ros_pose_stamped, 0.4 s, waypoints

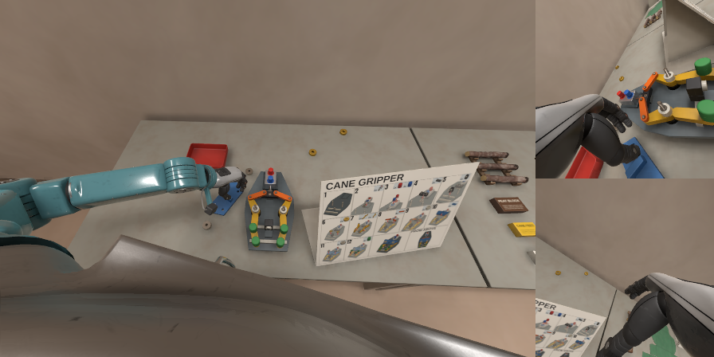R 426 -363 1297, 0 0 -100, 100 0 0, 96, tips 15 -12 123, 21 106 124, 4 106 125. L 377 201 872, 0 0 -100, -89 46 0, 33, tips 15 -23 124, 24 -71 126, 6 -71 125. Base. Head 15 57. Camera 111 18 1426, 52 14 -84, 26 -97 0
right_pose: {position: {x: 0.4258, y: -0.3626, z: 1.2975}, orientation: {x: -0.707, y: -0.707, z: 0.001, w: 0.001}}
right_gripper: {position: 0.0960}
right_thumb: {thumb_x: 0.0150, thumb_y: -0.0120, thumb_z: 0.1231}
right_index: {index_x: 0.0212, index_y: 0.1056, index_z: 0.1243}
right_middle: {middle_x: 0.0040, middle_y: 0.1063, middle_z: 0.1253}
left_pose: {position: {x: 0.3769, y: 0.2015, z: 0.8721}, orientation: {x: -0.521, y: 0.854, z: 0.000, w: 0.000}}
left_gripper: {position: 0.0325}
left_thumb: {thumb_x: 0.0147, thumb_y: -0.0232, thumb_z: 0.1243}
left_index: {index_x: 0.0243, index_y: -0.0706, index_z: 0.1256}
left_middle: {middle_x: 0.0064, middle_y: -0.0709, middle_z: 0.1249}
base: {forward: 0.0000, left: 0.0000, turn_left: 0.000}
head: {pan: 0.264, tilt: 1.001}

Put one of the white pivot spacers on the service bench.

right_pose: {position: {x: 0.4266, y: -0.3625, z: 1.2983}, orientation: {x: -0.707, y: -0.707, z: 0.000, w: 0.000}}
left_pose: {position: {x: 0.3568, y: 0.1380, z: 0.8961}, orientation: {x: -0.426, y: 0.905, z: 0.001, w: 0.001}}
left_gripper: {position: 0.0329}
left_thumb: {thumb_x: 0.0149, thumb_y: -0.0229, thumb_z: 0.1243}
left_index: {index_x: 0.0242, index_y: -0.0707, index_z: 0.1255}
left_middle: {middle_x: 0.0064, middle_y: -0.0711, middle_z: 0.1249}
base: {forward: 0.0001, left: 0.0000, turn_left: 0.000}
head: {pan: 0.262, tilt: 1.000}
